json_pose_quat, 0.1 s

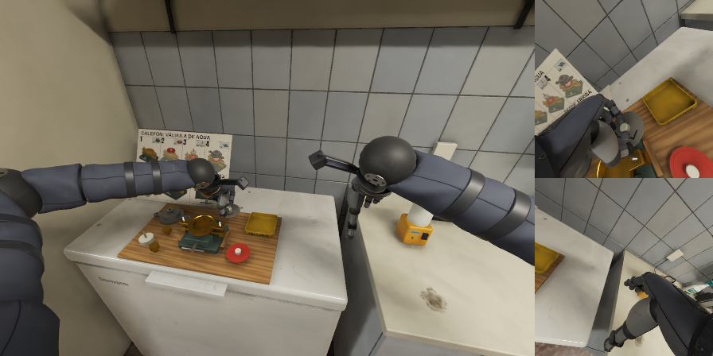R 561 5 221, 0 0 -100, 100 0 0, 96, tips 15 -12 123, 21 106 124, 4 106 125, -13 107 122, -28 104 102. L 571 368 109, 0 0 -100, -97 -22 0, 5, tips 17 -31 106, 19 -58 108, 6 -43 68, -10 -41 60, -22 -40 54. Base. Camera 133 37 555, 78 34 -52, 40 -92 0
{"right": {"position": [0.561, 0.005, 0.221], "rotation": [0.000, 0.707, 0.707, 0.000], "gripper": 0.096, "thumb": [0.015, -0.012, 0.123], "index": [0.021, 0.106, 0.124], "middle": [0.004, 0.106, 0.125], "ring": [-0.013, 0.107, 0.122], "little": [-0.028, 0.104, 0.102]}, "left": {"position": [0.571, 0.368, 0.109], "rotation": [0.000, 0.782, -0.624, -0.002], "gripper": 0.005, "thumb": [0.017, -0.031, 0.106], "index": [0.019, -0.058, 0.108], "middle": [0.006, -0.043, 0.068], "ring": [-0.010, -0.041, 0.060], "little": [-0.022, -0.040, 0.054]}, "base": [0.000, 0.000, 0.000]}

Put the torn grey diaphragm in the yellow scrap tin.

{"right": {"position": [0.561, 0.005, 0.222]}, "left": {"position": [0.600, 0.335, 0.092], "rotation": [-0.001, 0.782, -0.623, -0.002], "gripper": 0.003, "thumb": [0.017, -0.032, 0.105], "index": [0.019, -0.055, 0.106], "little": [-0.021, -0.040, 0.054]}}
